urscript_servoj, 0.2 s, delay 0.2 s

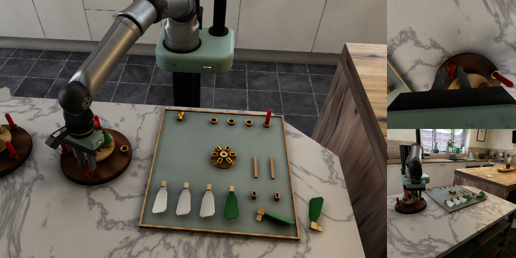R joints 5 59 -22 53 20 64 -2, 735 -188 938, 12 -6 -99, -37 -93 1, 26. Torso joints 521. Base. Camera 1302 162 1699, -69 -6 -72, -9 100 0
servoj([0.0905, 1.0235, -0.3882, 0.9214, 0.3441, 1.1167, -0.0335])
rq_move(194)
set_torso([0.521])
set_base([0.000, 0.000, 0.0000])

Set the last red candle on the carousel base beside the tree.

servoj([0.0896, 0.9962, -0.3920, 0.8996, 0.3345, 1.1636, -0.0249])
